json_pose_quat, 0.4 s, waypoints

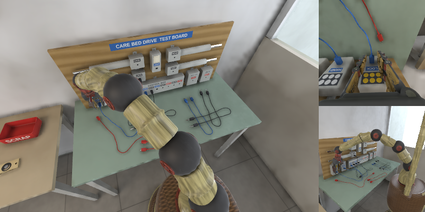R 735 359 904, 25 1 -97, 0 100 1, 36. Base. Head -19 52. Camera 46 169 1643, 58 -20 -79, -32 -95 0
{"arm": {"position": [0.735, 0.359, 0.904], "rotation": [0.124, 0.001, 0.992, 0.003], "gripper": 0.036}, "base": [0.000, 0.000, 0.000], "head": [-0.331, 0.907]}

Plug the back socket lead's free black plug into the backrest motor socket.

{"arm": {"position": [0.683, 0.344, 0.943], "rotation": [0.130, -0.095, 0.987, 0.014]}, "head": [-0.332, 0.907]}
